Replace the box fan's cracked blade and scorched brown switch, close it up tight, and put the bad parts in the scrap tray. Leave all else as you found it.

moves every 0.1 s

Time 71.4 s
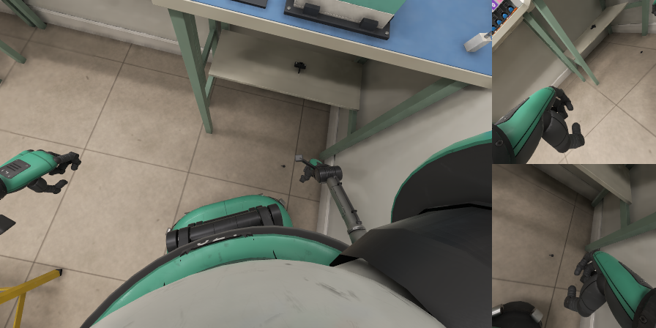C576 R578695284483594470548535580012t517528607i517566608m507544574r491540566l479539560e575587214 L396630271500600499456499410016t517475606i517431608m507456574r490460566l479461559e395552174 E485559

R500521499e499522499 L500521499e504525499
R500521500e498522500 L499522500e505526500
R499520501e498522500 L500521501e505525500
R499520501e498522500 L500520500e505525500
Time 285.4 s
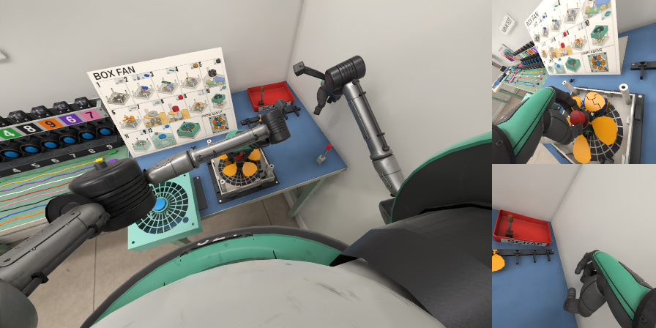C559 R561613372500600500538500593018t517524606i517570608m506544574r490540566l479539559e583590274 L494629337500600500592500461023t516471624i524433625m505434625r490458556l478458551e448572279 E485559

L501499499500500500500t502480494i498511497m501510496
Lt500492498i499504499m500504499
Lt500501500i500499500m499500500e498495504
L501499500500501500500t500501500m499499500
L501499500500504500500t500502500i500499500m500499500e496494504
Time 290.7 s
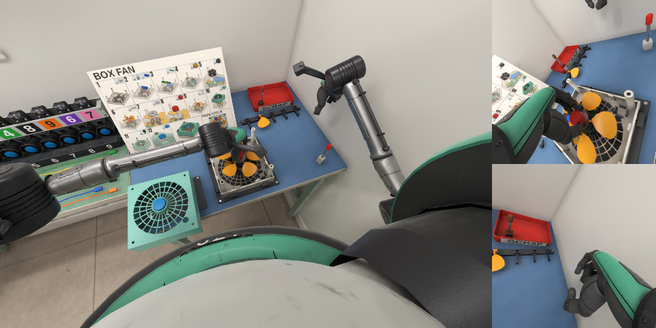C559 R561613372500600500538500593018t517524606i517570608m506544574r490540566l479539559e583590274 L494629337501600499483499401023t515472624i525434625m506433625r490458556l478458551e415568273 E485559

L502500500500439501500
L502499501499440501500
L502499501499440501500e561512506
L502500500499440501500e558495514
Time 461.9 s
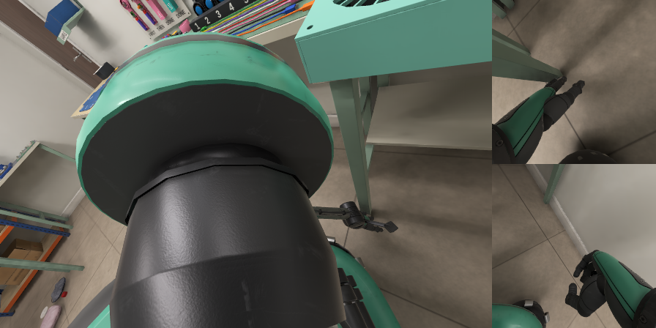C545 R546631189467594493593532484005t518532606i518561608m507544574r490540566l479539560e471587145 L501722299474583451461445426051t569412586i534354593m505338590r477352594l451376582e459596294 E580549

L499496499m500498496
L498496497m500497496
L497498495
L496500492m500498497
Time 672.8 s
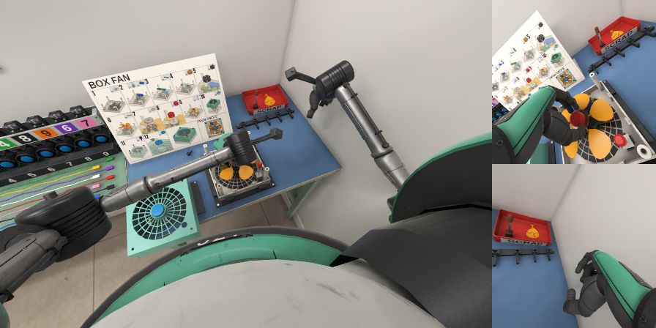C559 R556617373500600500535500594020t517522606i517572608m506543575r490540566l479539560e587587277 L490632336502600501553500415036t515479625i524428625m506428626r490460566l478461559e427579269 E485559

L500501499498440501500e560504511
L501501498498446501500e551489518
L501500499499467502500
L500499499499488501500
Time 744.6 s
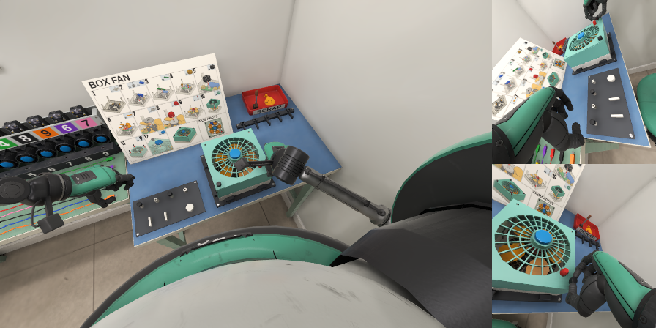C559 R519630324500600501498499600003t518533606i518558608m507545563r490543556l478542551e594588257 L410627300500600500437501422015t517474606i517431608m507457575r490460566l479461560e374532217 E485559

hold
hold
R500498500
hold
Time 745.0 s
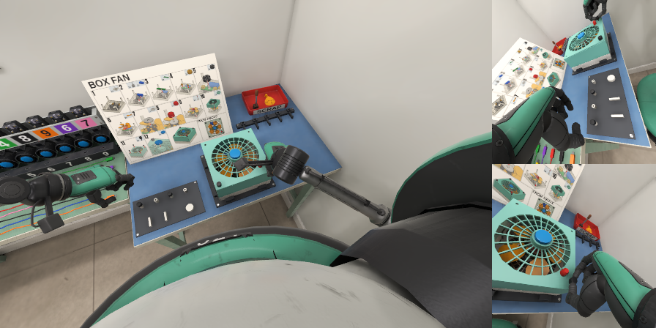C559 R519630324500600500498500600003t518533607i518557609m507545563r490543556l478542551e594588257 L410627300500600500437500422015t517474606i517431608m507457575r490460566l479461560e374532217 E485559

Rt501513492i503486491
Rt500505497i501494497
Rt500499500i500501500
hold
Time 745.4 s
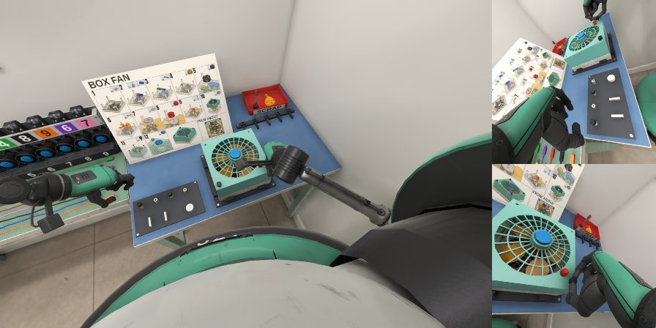C559 R519630324500600500498500600004t517533607i518558609m507545563r490543556l478542551e594588257 L410627300500600500437500422015t517474606i517431608m507457575r490460566l479461560e374532217 E485559

Rt500498500i500502500
R500498500t500497500i500502500
R500496500t500495499i499506499m500500501r500500501l500500501
R500492499t500494500i499507499m500499505r500497503l500498504
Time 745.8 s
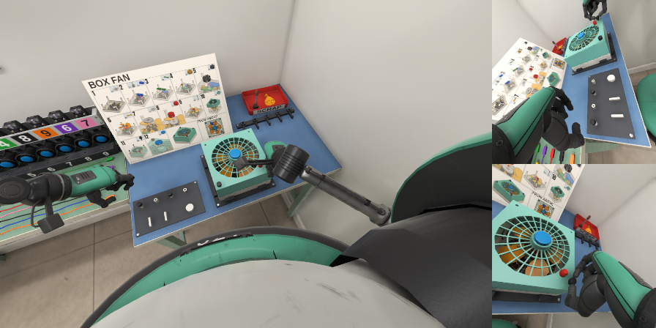C559 R519629324500600500498500600010t517529607i518562609m507545563r490543556l478542551e594588257 L410627300500600500437500422015t517474606i517431608m507457575r490460566l479461560e374532217 E485559

R500490498t500498500m500498507r500498506l501497504
R500492493m500498508r500500504l500499504
R500496487m500500506r500500503l501500502
R499499486r500500502l500500502
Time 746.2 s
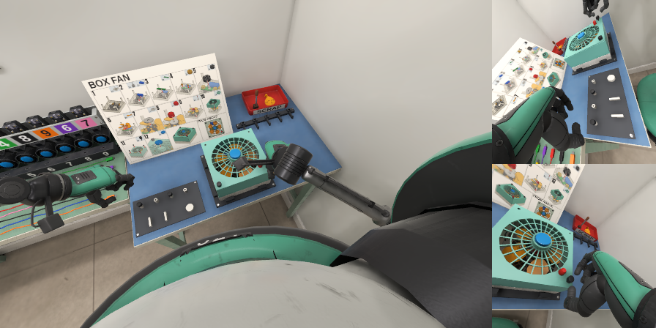C559 R519626321500600500498500600013t517527607i517567608m507543572r490541562l478540556e595588256 L410627300500600500437500422015t517474606i517431608m507457575r490460566l479461560e374532217 E485559

R500501490m500500502r500500502
R500503495r500500502l500500502
R500506498r500500502
R500508500r500500502l501500502
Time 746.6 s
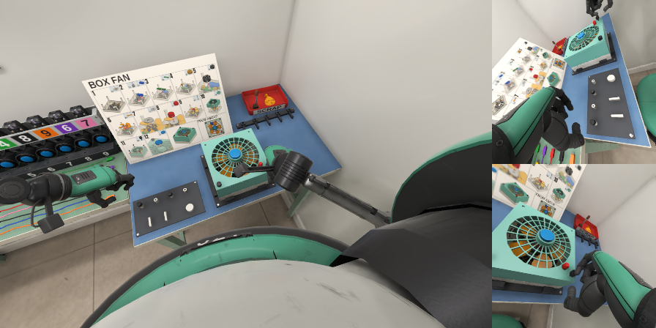C559 R519627319500600500498500600013t517527607i517567608m507543574r490541564l478539558e595588254 L410627300500600500437500422015t517474606i517431608m507457575r490460566l479461560e374532217 E485559

R500509500
R500511500r500499501
R501514500r500499501l500500501
R501516499
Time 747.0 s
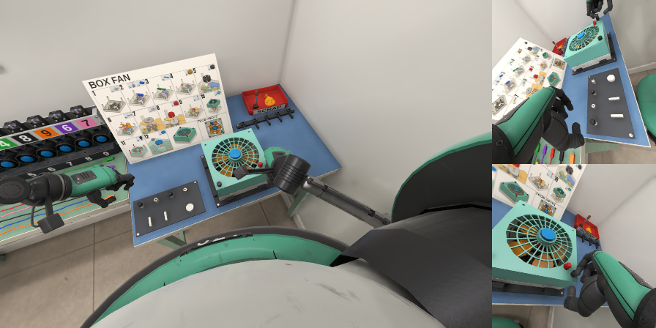C559 R519629320499600502498498600012t517527607i518564604m507543574r490540566l479539559e595588254 L410627300500600500437501422015t517474606i517431608m507457575r490460566l479461560e374532217 E485559

R501518498
R501517497i499504506
Ri498505507
R501513497i498506509
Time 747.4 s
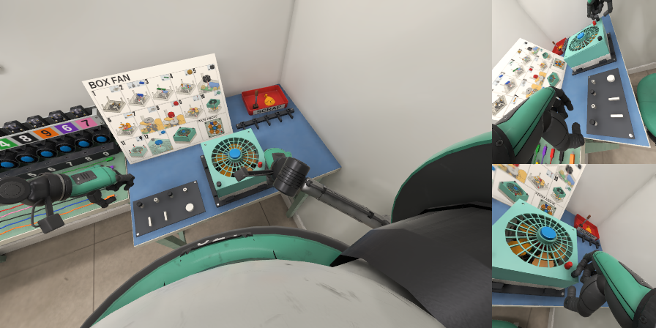C559 R518631320499600503498497600011t517527607i518564603m507543574r490540566l479539560e595588253 L410627300500600500437501422015t517474606i517431608m507457575r490460566l479461560e374532217 E485559

Ri498507509
Ri498508509
Ri498509509
Ri498510510
hold
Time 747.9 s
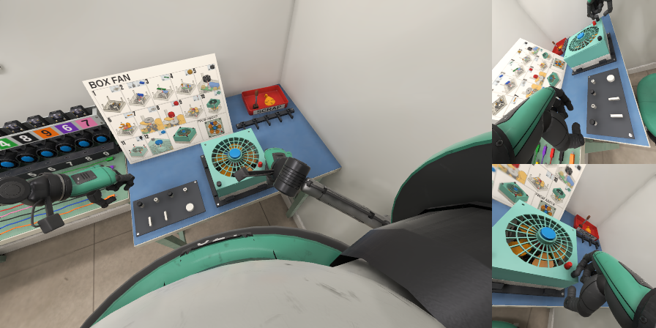C559 R518630320499600504498496600011t517527607i518564605m507543574r490540566l479539560e596588254 L410627300500600500437501422015t517474606i517431608m507457575r490460566l479461560e374532217 E485559

R501514498t499499500i497512509 L500500502
R500502498i497513509 L502497503
R497489498t500499500i497514508 L504495505
R481484498498496499500e486508513 L503510504
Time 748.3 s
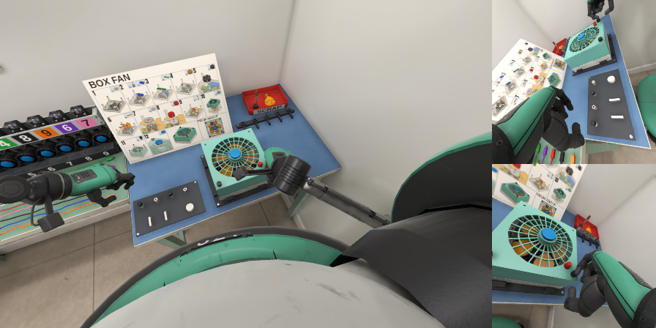C559 R518628319499600502498498600017t517526607i516572613m507543574r490540566l479539560e595588254 L411626301500600500437501422015t517474606i517431608m507457575r490460566l479461560e374532217 E485559

R463484497499491499500i500502499 L502530502
R451490495499489499500i502493495 L500540500
R445496493499488500500i502492495 L500541499500499500500
R443498493500488500500 L500535499
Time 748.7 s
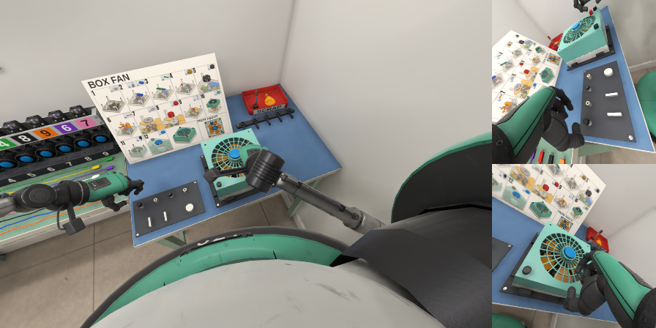C559 R499623316500600501483500599016t517526607i517570609m507543574r490540566l479539560e581595260 L411641301500600500437500422015t517474606i517431608m507457575r490460566l479461560e374536226 E485559

R444499493500488500500 L500528500
R445500494500488501500i500499499e460506516 L500522500
R445500494500488501500e461503516 L501518500
R445499494500488501500 L500510500
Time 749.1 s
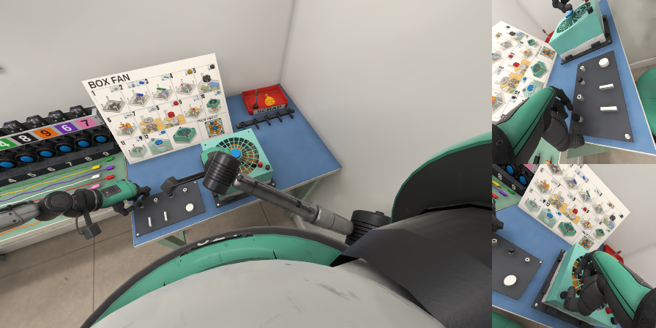C559 R475623313500600501466499594015t517526607i517568608m507543574r490540566l479539560e563598267 L411651301500600500437500422015t517474606i517431608m507457575r490460566l479461560e376542230 E485559

R445499493500488501500 L500504500
R444500493500489501500
R445501494500489501500
R448508495499489500500e464491511
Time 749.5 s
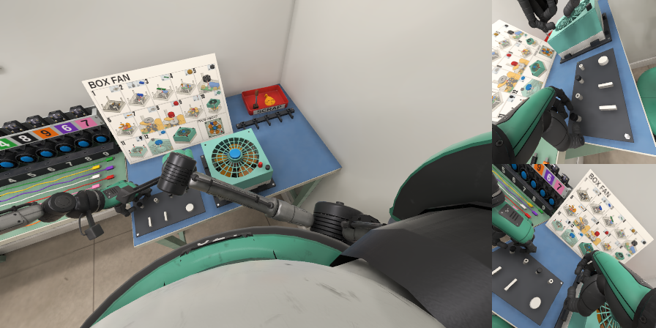C559 R451623310500600501450499587015t517526607i517568608m507543574r490540566l479539560e544597271 L411652301500600500437500422015t517474606i517431608m507457575r490460566l479461560e376543230 E485559

R454518495499489501500e473488520
R469532497500493501500e488488524
R487544500e498494514
R497546502e501500501
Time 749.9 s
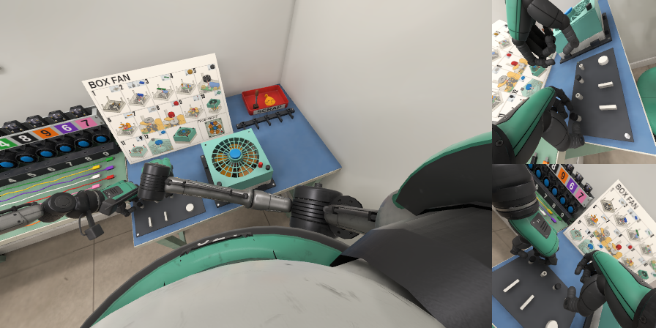C559 R436635309501600501441500581015t517526607i517568608m507543574r490540566l479539560e537592279 L411652301500600500437500422015t517474606i517431608m507457575r490460566l479461560e376543230 E485559

R501542501e502501500
R502533500e502498505
R502525501e501498505
R501514501
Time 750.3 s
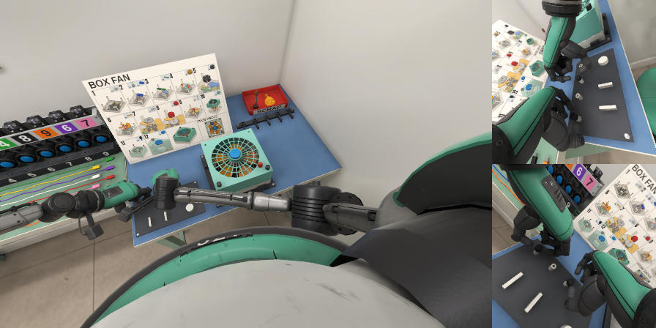C559 R436650309500600501441499581015t517526607i517568608m507543574r490540566l479539560e536592280 L411652301500600500437500422015t517474606i517431608m507457575r490460566l479461560e376543230 E485559

hold
hold
hold
hold
R500501499500501500500t500504500i500495500 Lt501498500i501505500
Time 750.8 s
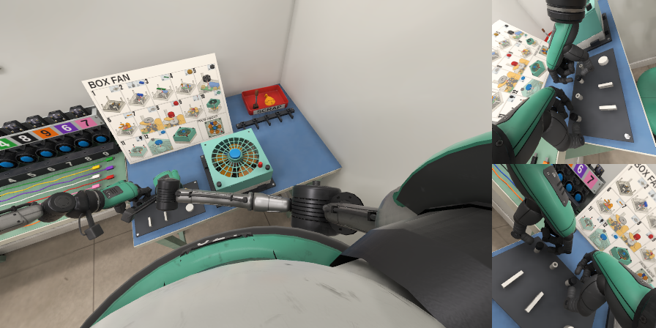C559 R436651309500600501441499581014t517526607i517568608m507543574r490540566l479539560e536592280 L411652301500600500437500422015t517474606i517432608m507457575r490460566l479461560e376543230 E485559

R499502498e499498504 L500499500500501500500
Rt500504500i500495500e499497505 Lt500498500i501505500
Ri500495500 Lt500497500i501505500
Rt500502500i500495500 Li500505500
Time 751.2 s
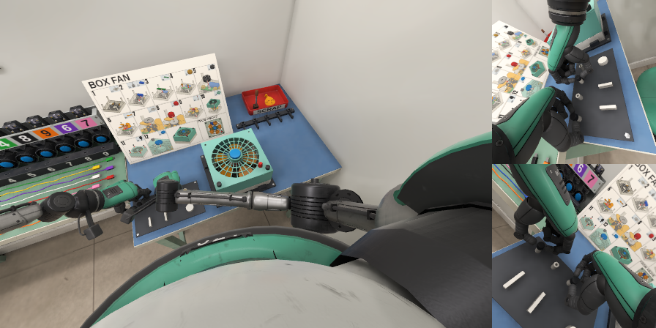C559 R436652308500600501442499581006t517531607i518561608m507543574r490540566l479539560e536591281 L411652301500600500437500423008t518471606i518439608m507457575r490460566l479461560e376543230 E485559

Rt500502500i500495500 Lt500497500i500505500
Rt500503500i501495500 Lt500497500i500505500
Rt500500499i500499499 Lt500496500i500501500
Rt501505496i501494496m500500499r500500499l500500499 Lt500498499i501503498m500500499
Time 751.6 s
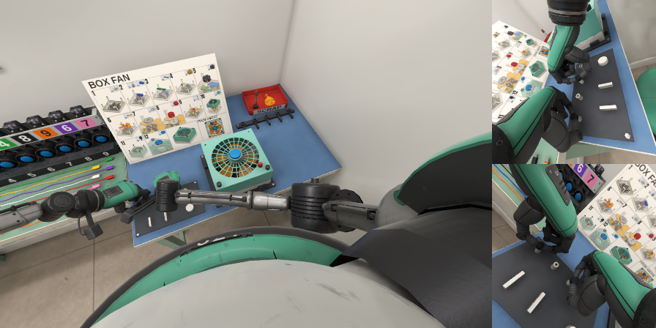C559 R436652308500600501442499581004t517532607i518559608m507543574r490540566l479539560e536591281 L411652301500600500437500423004t518468607i518441609m507457575r490460566l479461560e376543230 E485559

Rt501512493i502489492m500500497r500500497l501500497 Lt501492496i502509494m500500497r500500497l500500498
Rt502516492i503485491 Lt501487492i503515490
R500497499m500500497r500500497l501500497 L500498500t502485492i503516490m500500497r500500497l500500497
R500485499t502516492i504483490m500500497r500500497e503497508 L500486499t502484492i503518489m500500497r500500497
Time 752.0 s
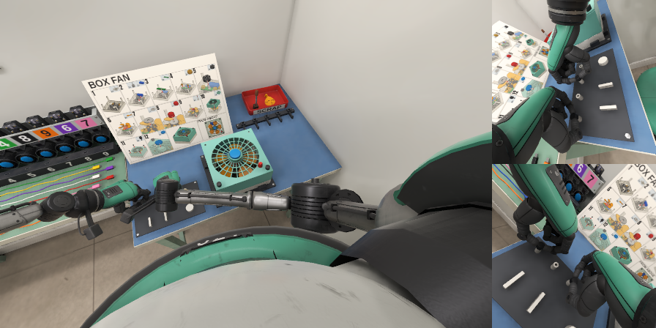C559 R436651308500600501442499581002t518534606i519559608m507543570r490540563l479539556e536591281 L411651301500600500437500423002t518467606i519442608m507457571r490460563l479461557e376543230 E485559

R500471499m500500497r500500497l500500498e504495512 L499471499m500500497r500500497l501499498
R500457499500499500500m500500497r500500497l500500498 L499458500500499500500m500500497r500500497l501499498
R501448500 L501450501t502484491m500500497r500500497l500499498
R506446504500499500500m500500497r500501497l500501498 L505448504
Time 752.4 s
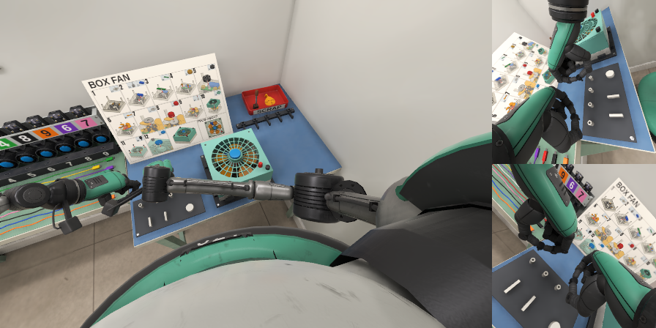C559 R436632309499600501441499581002t518534606i518558609m507543567r490540559l479540554e538589286 L411633301500600501438500422002t518467606i519442609m507456567r490460559l479459554e374535222 E485559

R513451510 L511452509m500500497r500499497l500500498
R525465520 L522464519499499500500
R536479529499499500500i504483488m500501498r499501499l500501498e531494516 L532477528m500500497l500499498
R542491534e538495513 L538489534
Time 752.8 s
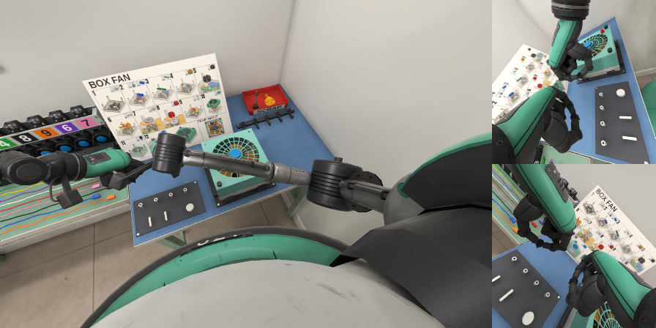C559 R449619318499600501440499580003t518534606i518558609m507544564r490541557l478541552e546587292 L422619311500600500438500421002t518467606i519442609m507456564r490459557l478459552e374532224 E485559

R543497535e538498505 L540496536m500499499r499499499l500499499
R543500534m500501499r500501499 L540499536
R543499533 L540499534
R544499533 L540500534e518503548
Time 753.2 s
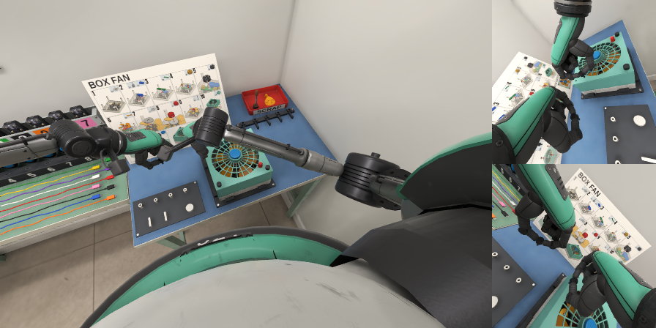C559 R467619333499600500440500580003t518534606i518558608m507545563r490542556l478541551e563586293 L439619326500600499438500421003t518467606i519442609m507456563r490458556l478458551e378533245 E485559

R544500533 L540500535e521502546
R543499534 L540499535e524503543
R543499534 L540500535e527506540
R543499534 L537503533e529507537
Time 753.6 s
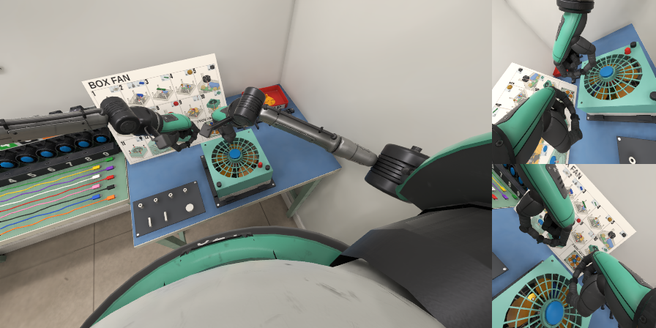C559 R485619347500600500440500580003t518534606i518558608m507545563r490542556l478541551e577581294 L456619341500600499438500421003t518467606i519442609m507456563r490458556l478458551e388534264 E485559

R543500533501501500500 L533507528
R541502531 L521513518
R537506528 L510518509
R524513518 L502514502
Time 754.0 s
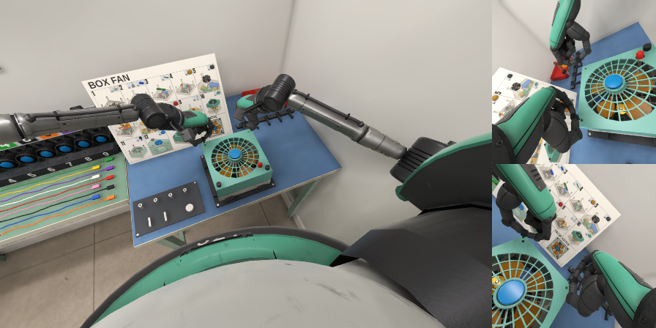C559 R502621360500600501441499580003t518534606i518558608m507545563r490542556l478541551e587575294 L464625348500600499438500421003t518467606i519442609m507456563r490458556l478458551e398539274 E485559

R511518509 L499505500
R503514502
hold
R500500500
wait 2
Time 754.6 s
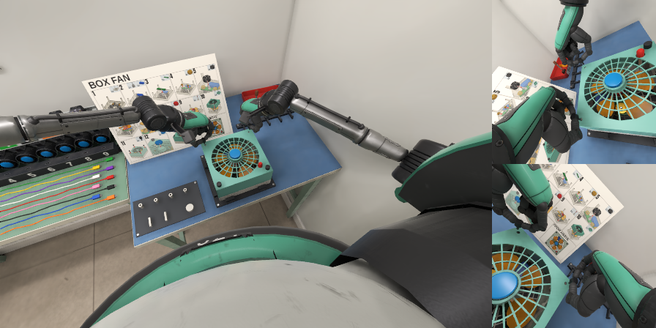C559 R504626361500600500440500580003t518534606i518558608m507545563r490542556l478541551e588576293 L463625348500600500438500421003t518467606i519442609m507456563r490458556l478458551e398540274 E485559

hold
R499500500 L500500500
R499502501 L501500501
R499504501 L501501501
R499504500 L500502501
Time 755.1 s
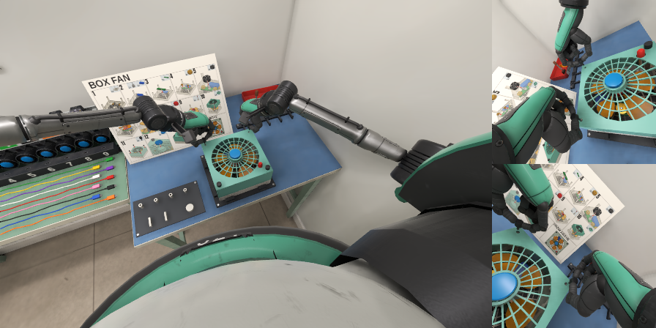C559 R503627362500600501440499580003t518534606i518558608m507545563r490542556l478541551e588576293 L464626349500600500438500421003t518467606i519442609m507456563r490458556l478458551e399540274 E485559

R500504500 L500503500
R500503500 L500503500
R500502500 L500502500
R500502500 L500502500
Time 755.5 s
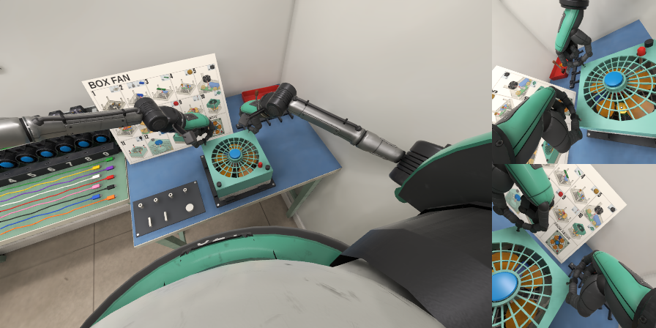C559 R503628362500600501440500580003t518534606i518558608m507545563r490542556l478541551e587576293 L464627349500600500438500421003t518467606i519442609m507456563r490458556l478458551e399540275 E485559

R500502500 L500502500
R500502499 L500502500
L500502499
R500501500 L500502499
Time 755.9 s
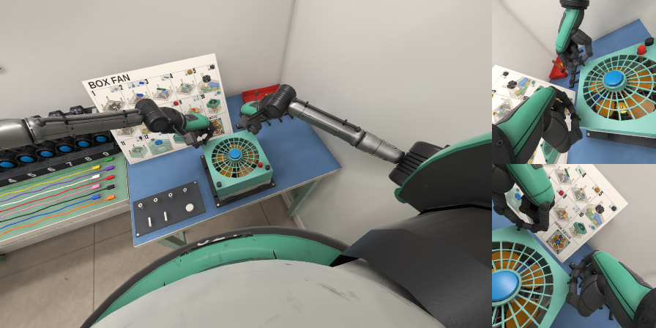C559 R503629362500600500440500580003t518534606i518558608m507545563r490542556l478541551e587577293 L464628349500600500438500421003t518467606i519442609m507456563r490458556l478458551e399541275 E485559

R500502500 L500502500
R500503500 L500502500
R500504500 L500503500
R500504500 L500504500
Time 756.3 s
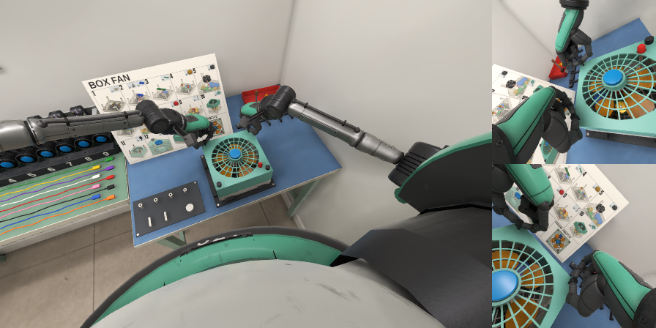C559 R503630362500600501440499580003t517533606i518558608m507545563r490542556l478541551e587577293 L464629349500600500438500421003t518467606i519442609m507456563r490458556l478458551e399542275 E485559

R500505500 L500505500
R500506500 L500506500
R500500501 L500500501
Ri503484490r500501499
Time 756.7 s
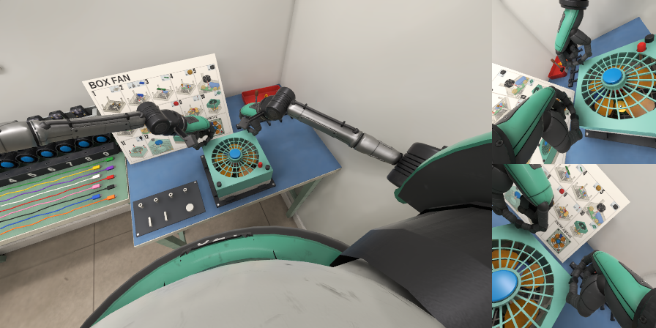C559 R503631362500600501440499580002t517534606i518558608m507545563r490542556l478541551e587577293 L464630349500600500438500421003t518467606i519442609m507456563r490458556l478458551e400542275 E485559

hold
hold
hold
R500500499
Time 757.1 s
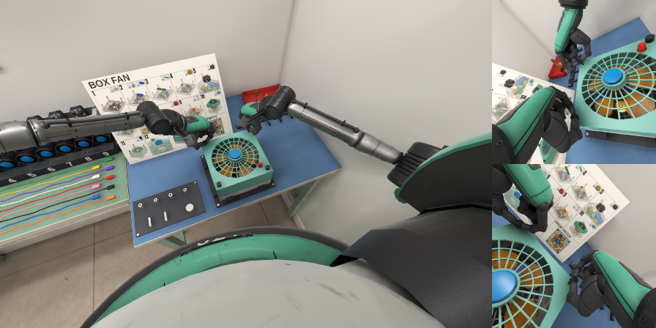C559 R503631362500600501440499580002t517535605i520558608m507545563r490543556l478541551e587577293 L464630349500600500438500421003t518467607i519442609m507456563r490458556l478458551e400542275 E485559

R500501499 L500498500
hold
R500502499
R500503499
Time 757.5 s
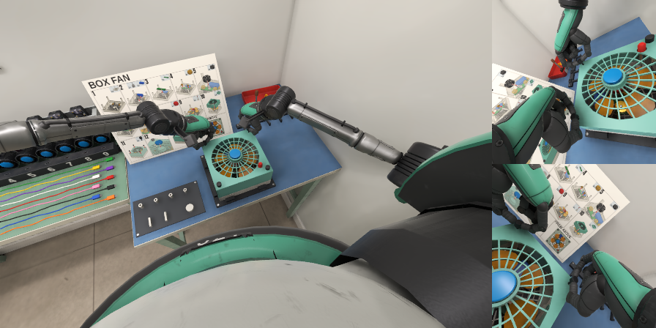C559 R503631362500600501440499580002t517535605i520558608m507545563r490543556l478541551e587577293 L464630349500600500438500421003t518467607i519442609m507456563r490458556l478458551e400542275 E485559

R500504499
R500504499
hold
hold
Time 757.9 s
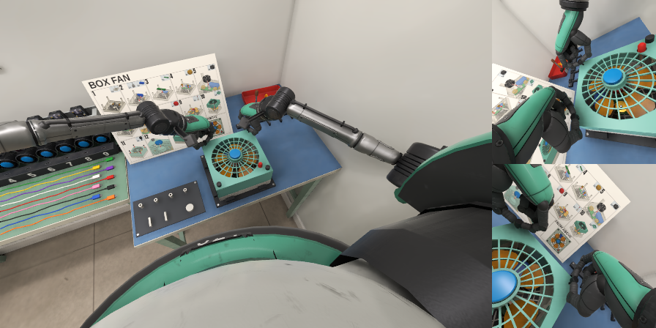C559 R503631362500600501440499580002t517535605i520558608m507545563r490543556l478541551e586577293 L464630349500600500438500421003t518467607i519442609m507456563r490458556l478458551e400542275 E485559

hold
Rt502509496i501489494 Lt501490494i502511493r500499500
R501502499t500501499i500498499 L500498500t500498499i500502499r500499500
Rt500499500i500501500 Lt500501500i499499500r500501500
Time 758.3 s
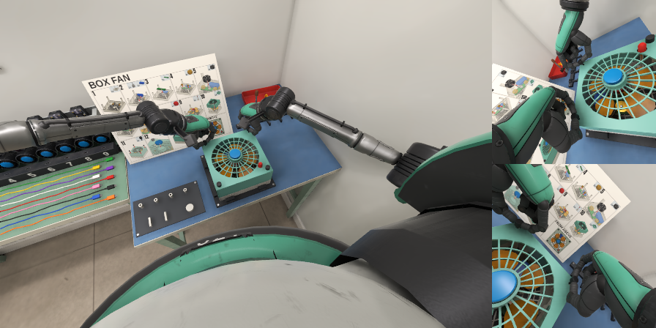C559 R503631362500600501440499580002t517535605i520559608m507545563r490543556l478541551e587577293 L464629349500600500438500421003t518467606i521442609m507456563r490457556l478458551e400542275 E485559

R501501499t500498500i500501500 Lt500502500i498498500r500501500
R500499500t500497501i500501500 L500497500t500503500i499498499
R500496500t500497501i500502500 L500495500t500503500i500498499
R500491500t500493501i499507499m500499503r500498502l500499501 L500492500t500507501i499492499m500501503r500501502l500501502
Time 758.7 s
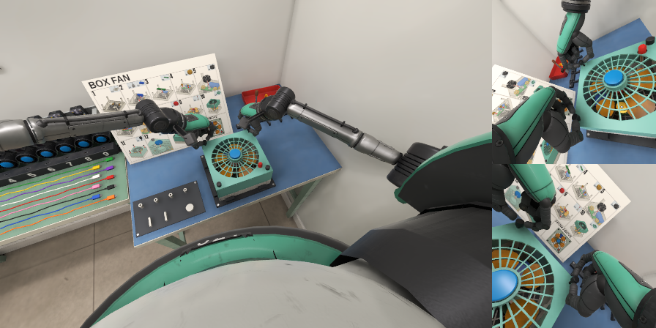C559 R503631362500600500440500580006t517532605i520561608m507545563r490543556l478541551e587577293 L464628349500600500438500421007t518470607i519439609m507456563r490458556l478458551e399541275 E485559

R501488499i498506499m500498507r500499504l500499503 L499490498t500504500i499493499m500500506r500501504l501502503
R505490493t500497501m500498507r500497505l501498506 L496492493t500501499i499496499m500500506l501503504
R508494488m500500506r500499506 L492496488m500500506r500500506l501501504
R508499488i499500500m500500505 L493499489m500501505r500500505l500500504
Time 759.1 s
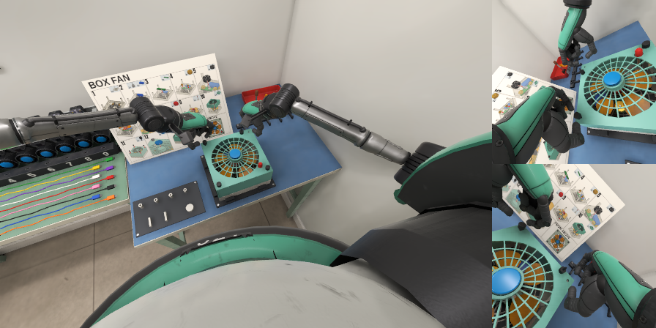C559 R505627359500600501440499580013t517527606i518567607m507543570r490540561l479539556e590576291 L462625347500600500438500421014t518473606i518433608m507456570r490460561l479461556e396540272 E485559

R506501492r500501503l500500503 L495501493r500500504
R503504496r500500502l500500502 L497504496r500500502l500500502
R501506500r500500502l500500502 L499507499m500500501
R500508501 L500508500r500500501
